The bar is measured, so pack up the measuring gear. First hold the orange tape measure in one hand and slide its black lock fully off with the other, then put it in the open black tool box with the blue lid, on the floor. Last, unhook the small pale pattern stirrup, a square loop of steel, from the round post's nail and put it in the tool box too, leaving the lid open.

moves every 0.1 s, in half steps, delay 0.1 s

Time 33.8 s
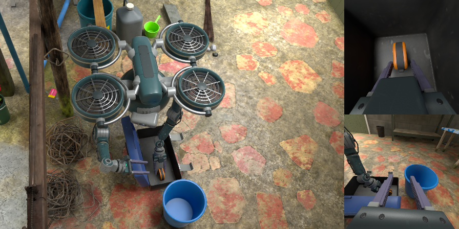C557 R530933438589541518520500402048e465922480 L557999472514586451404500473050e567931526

R500488500e499486498 L500488500e497486499
R500480500e500478500 L500480500e496478497
R499474498e500472500 L500472500e499472498
R500464500e500464500 L500464500e499464498
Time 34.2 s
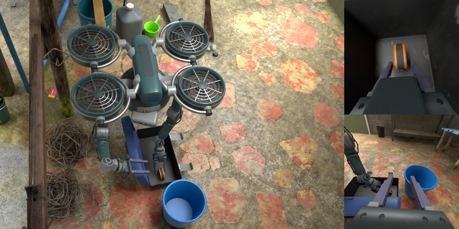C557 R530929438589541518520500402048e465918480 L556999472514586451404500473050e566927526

R500458500e500458500 L500458500e499458498
R500452500e500454500 L500452500e503454501
R500448500e501452497 L500446500e508454507
R500440500e500450496 L501440502e514454515
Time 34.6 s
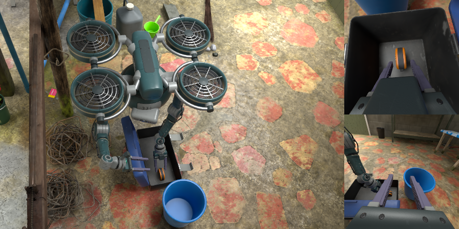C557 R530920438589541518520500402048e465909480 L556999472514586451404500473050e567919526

R500444500e501450497 L500442500e508454512
R500450500e499452498 L500450500e501452502
R500454500e500454500 L500454500e500454500
R500456500e500454500 L500456500e499454498
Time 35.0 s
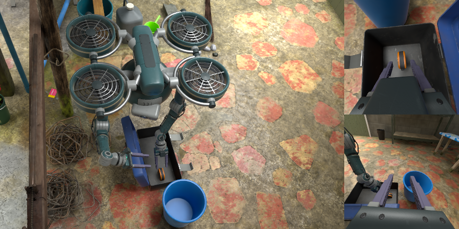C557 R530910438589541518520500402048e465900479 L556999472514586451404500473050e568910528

R500456500e500454500 L500456500e497454499
R502454499e500454500 L500454500e497454499
R500452500e500454500 L500452500e501454502
R500454500e500454500 L500454500e500454500
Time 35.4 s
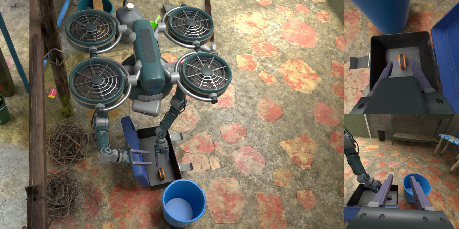C557 R530901438589541518520500402048e465891479 L556997472514586451404500473050e568901528

R500452500e500454500 L500452500e501454502
R500454500e500454500 L500454500e500454500
R500454500e500454500 L501454502e499454498
R500454500e500454500 L500454500e499454498
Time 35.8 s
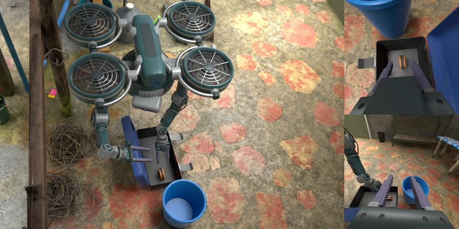C557 R530891438589541518520500402048e465882479 L557988472514586451404500473050e568892528

R500454500e500452500 L499452498e500452500
R500456500e500454500 L502454499e499454498
R500456500e500454500 L500456500e498454496
R500452500e500454500 L500452500e500454500
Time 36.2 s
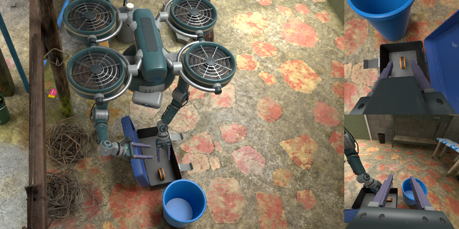C557 R530882438589541518520500402048e465873479 L557979472514586451404500473050e568883528

R500452500e500454500 L500454500e500454500
R500454500e500454500 L501454502e500454500
R500454500e500454500 L500454500e500454500
R500454500e500454500 L500452500e500454500
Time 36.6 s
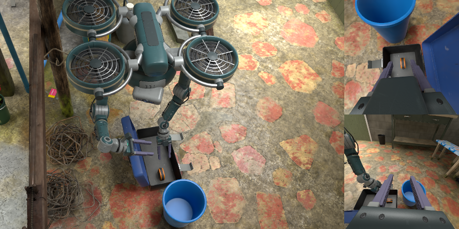C557 R530873438589541518520500402048e465864479 L556970472514586451404500473050e568874528

R500454500e500454500 L500456500e498454496
R500454500e500454500 L500454500e499454498
R500452500e500454500 L500452500e501454502
R500454500e500454500 L500454500e500454500
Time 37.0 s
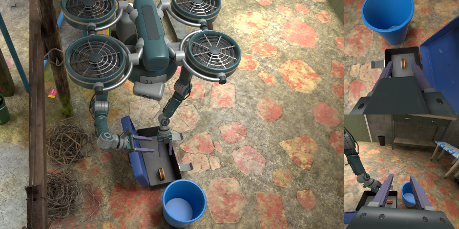C557 R530864438589541518520500402048e465854479 L556961472514586451404500473050e568864528

R500456500e500454500 L500456500e499454498
R500456500e500454500 L499454498e497454499
R500456500e500454500 L500454500e497454499
R500454500e500454500 L501454502e500454500
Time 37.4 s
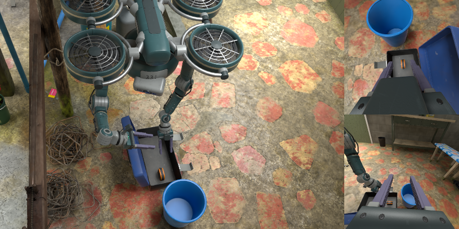C557 R530855438589541518520500402048e465845479 L556952472514586451404500473050e568855528

R500452500e500454500 L500452500e500454500
R500452500e500454500 L502454499e500454500
R500452500e500454500 L500454500e500454500
R500454500e500454500 L500454500e500454500
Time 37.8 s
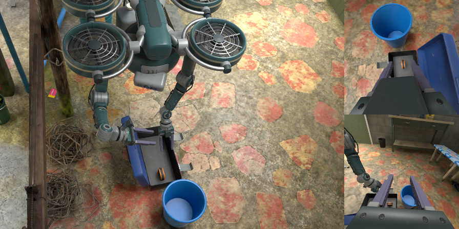C557 R530846438589541518520500402048e465836479 L557943472514586451404500473050e568846528

R500456500e500454500 L500454500e500454500
R500456500e500454500 L500456500e499454498
R500460500e501456502 L500460500e496454496
R500464500e499456503 L500464500e489454487
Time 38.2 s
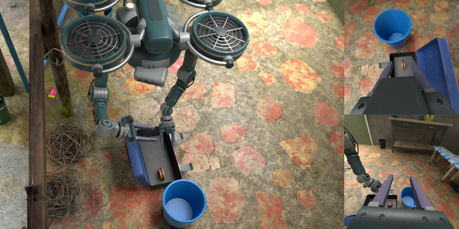C557 R530838438589541518520500402048e465828479 L557934472514586451404500474050e568838528

R500470500e499462503 L500470500e488458486
R500480500e501474502 L499478498e493470490
R500488500e500486500 L500486500e498486496
hold
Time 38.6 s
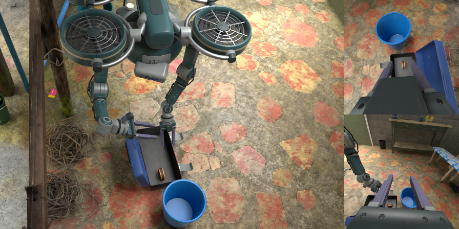C557 R530833438589541518520500402048e465822480 L557929472514586451404500473050e566831526

hold
hold
R488510504493496504492
R474526506482490509500 L500500500
R449556514462480519500
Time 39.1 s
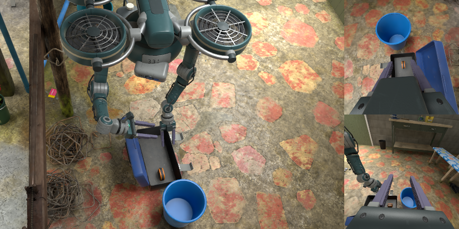C557 R529834438589543518522497402048e464822480 L557929472514586451404500473050e566831526

R428578518449470528500
R415592522442464536500
R409594523443462539500
R401598526443458544500
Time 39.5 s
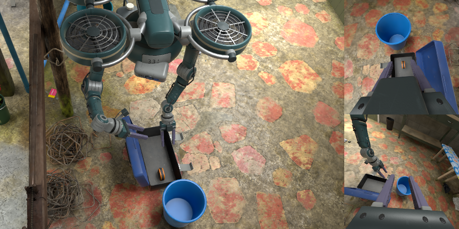C557 R515849442575564516543472414040e454822485 L556929472514586451404500473050e566831526

R396598529448458548500
R392598534452458553500
R390594539459458556500
R391584545468460556500
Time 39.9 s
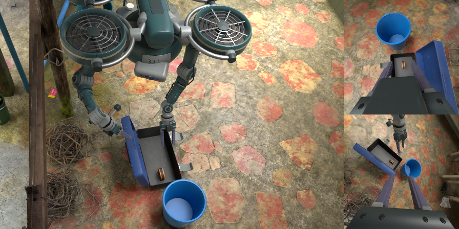C557 R495868448546589507574466442040e442821494 L556929472514586451404500473050e566831526

R392574551476464554500
R392564560486466554500
R391556572497466553500
R392544585508466547500
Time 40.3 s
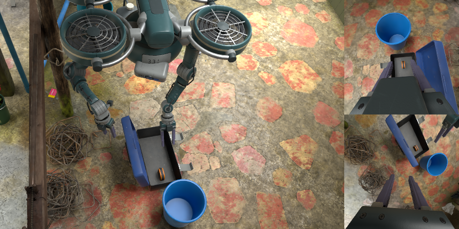C557 R474883459510600500594491466040e433818503 L556929472514586451404500473050e566831526

R394530597519466542500
R398516609531466536500
R405504614539466530500
R413490621548464521500
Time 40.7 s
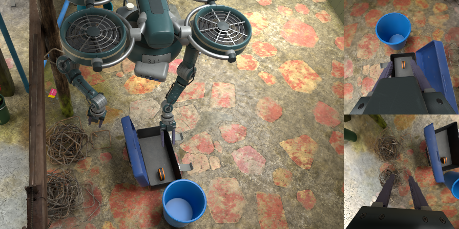C557 R454888478481597513598520490040e426812507 L556929472514586451404500473050e566831526

R421480624555464513500
R427470623558464505500
R435464621560464499500
R440458623563462491500
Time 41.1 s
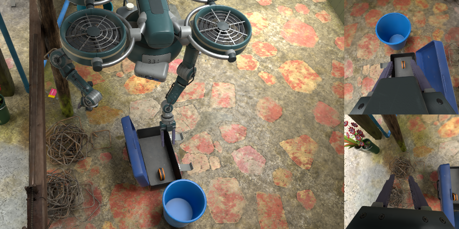C557 R439884502468586540594524523040e420804508 L557929472514586451404500473050e566831526

R441452625565460488500
R442446627566456481500
R444442626566456476500
R448442620564458471500
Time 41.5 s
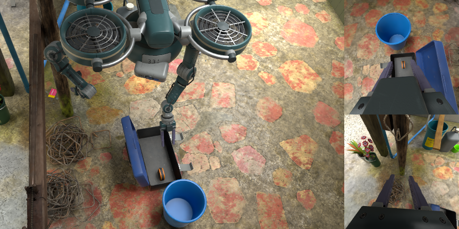C557 R427875526461568563584498554040e415795508 L557929472514586451404500473050e566831526

R451444613560460468500
R456444609558460464500
R457448602553462463500
R467460579541472471500
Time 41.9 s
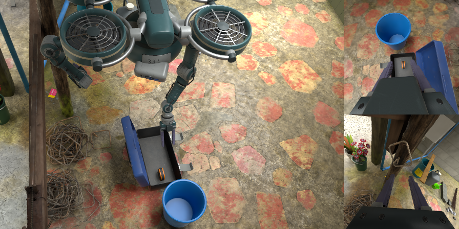C557 R418864548455549575562457566040e413789508 L557929472514586451404500473050e566831526

R478474551526482480500
R491488522513492491500
R497494508504496496500
R500500500
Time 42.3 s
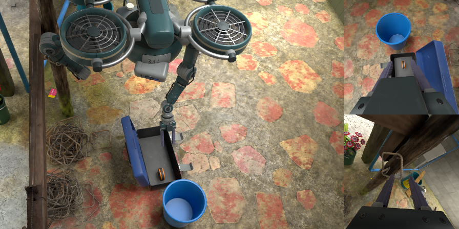C557 R414859557452543577548440564040e412787509 L557929472514586451404500473050e566831526

hold
hold
R494506510499500498492
R486512521498500496488
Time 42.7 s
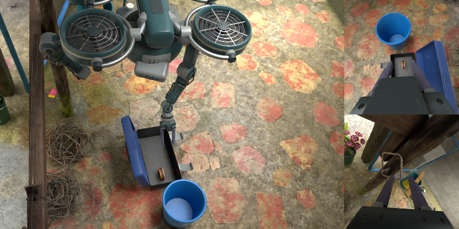C557 R414859558452543577547439564040e412787509 L557929472514586451404500473050e566831526

R477520534495500494500
R471524541494500492500
R473524540
R479520535497500495500
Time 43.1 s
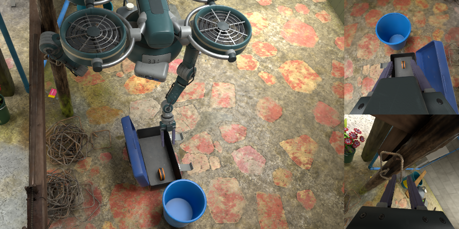C557 R410863564454547575545439565028e412787510 L557929472514586451404500473050e566831526

R487516524
R490510516
R495506507
hold
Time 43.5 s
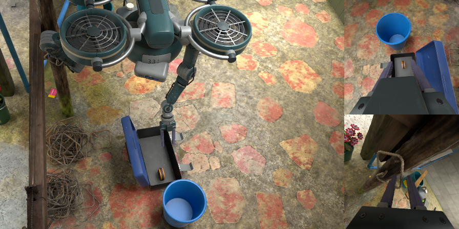C557 R407866569455548575544439566028e412787512 L557929472514586451404500473050e566831526

hold
R500500500500500500472
hold
hold
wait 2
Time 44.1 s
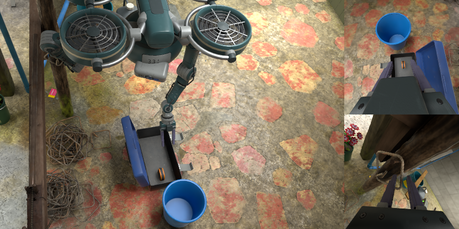C557 R407866569455548575544439566020e412788512 L557929472514586451404500473050e566831526

hold
hold
hold
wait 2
R499494498 L500500500500500500484
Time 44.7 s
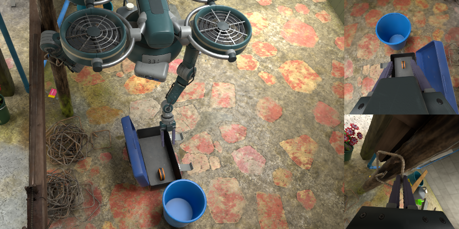C557 R407866569455548575544439566007e412788512 L557929472514586451404500473050e566831526

R500488496
R501480493
R502474490
R504472480
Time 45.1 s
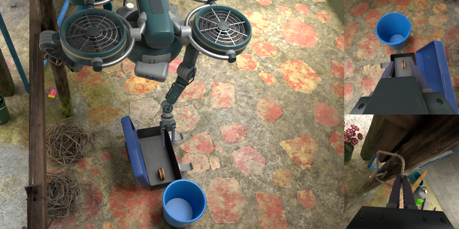C557 R407864568455548575543439566007e412786511 L557929472514586451404500473039e566831526

R507476470
R511484454 L498500501
R515492448 L496498502500502500500
R523506446499496494500 L487492509505508502500
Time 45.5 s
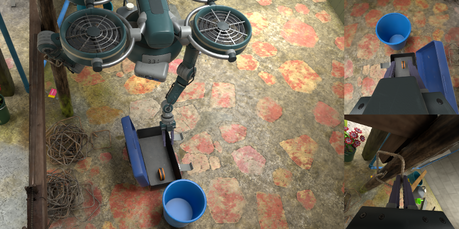C557 R409860560455548575544439566007e411782505 L556929472514586451404500474034e567831526

R536520451498490483500 L476486519509514505500
R560544455496480464500 L459476529516522510500
R582564459493470450500 L446468540520530513500
R599576460489464441500 L436460543523534515500
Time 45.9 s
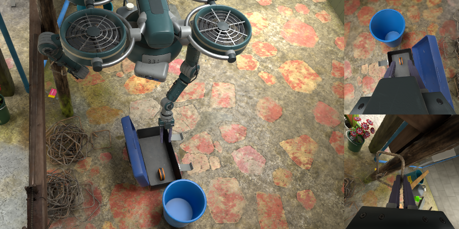C557 R419867551457559568522434571007e412787508 L549925477503591458401497487034e574831532

R608578460485464438500 L435460548523536515500
R609576459480464436500 L434460546523536515500
R614572459474464439500 L434462546523536515500
R613564462472464443500 L437462544524534513500
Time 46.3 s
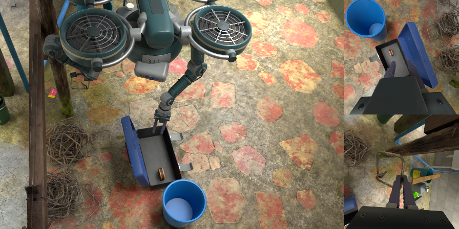C557 R440882543472582550476444579007e415796514 L537917486486595474401488509034e581830533

R611558463470466448500 L442462544522532514500
R614554459466464450500 L442460544522534514500
R620552458463460452500 L440460545523534515500e508496467
R625548458459456453500 L439458548525536514500
